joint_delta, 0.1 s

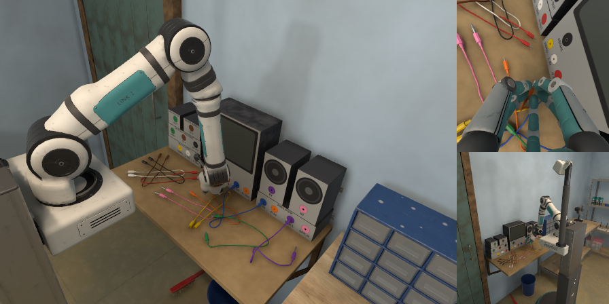R joints 18 49 122 -76 -41 121, 550 11 106, 45 52 -72, 57 -79 -21, 16, tips 0 -16 146, 15 -5 146, 9 13 147, -8 14 147, -16 -6 148. Torso joints 894. Base. Camera -96 -623 853, 63 55 -55, 69 -72 7

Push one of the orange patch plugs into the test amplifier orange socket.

R502493534653506453484t500500500i500500500m500499499r499486494l512509492 B500500500
